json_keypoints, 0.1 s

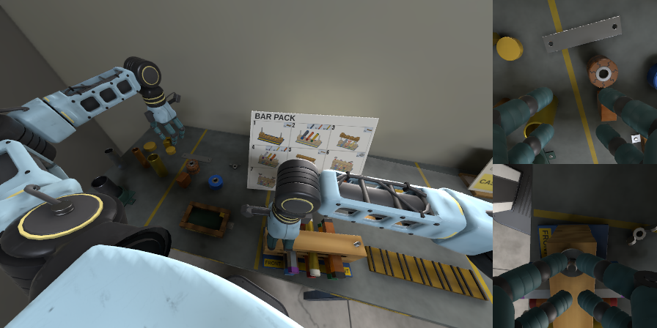R 282 38 138, 0 0 -100, 92 40 0, 6, tips 19 -14 128, 19 9 127, -19 10 127, -19 -10 127. L 401 511 180, 0 0 -100, 1 -100 0, 38, tips 19 27 131, 19 -26 131, -19 -27 131, -19 27 132. Base. Head 29 50. Camera 121 41 580, 57 31 -76, 48 -88 0
{"right": {"points": [281.8, 38.0, 257.9, 269.8, 33.0, 137.9, 294.1, 43.5, 138.0], "thumb": [18.5, -13.8, 128.4], "index": [18.6, 8.9, 127.2], "middle": [-18.6, 10.0, 127.1], "ring": [-18.6, -10.1, 127.0]}, "left": {"points": [400.5, 511.3, 300.3, 401.2, 482.6, 180.2, 400.8, 540.3, 180.3], "thumb": [18.6, 27.5, 130.7], "index": [18.6, -26.4, 130.9], "middle": [-18.6, -27.1, 131.2], "ring": [-18.6, 27.5, 131.5]}, "base": [0.0, 0.0, 0.000], "head": [0.504, 0.867]}

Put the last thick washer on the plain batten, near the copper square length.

{"right": {"points": [317.7, -5.2, 270.5, 297.8, -13.9, 150.5, 338.0, 3.5, 150.6], "thumb": [18.5, -20.3, 131.0], "index": [18.6, 19.7, 131.4], "middle": [-18.6, 20.4, 131.4], "ring": [-18.6, -19.7, 131.3]}, "left": {"points": [400.4, 510.8, 300.5, 401.1, 482.0, 180.4, 400.7, 540.2, 180.6], "thumb": [18.7, 27.7, 130.7], "index": [18.6, -26.8, 131.0], "middle": [-18.6, -27.4, 131.2], "ring": [-18.6, 27.4, 131.6]}, "base": [0.1, -0.1, 0.000]}
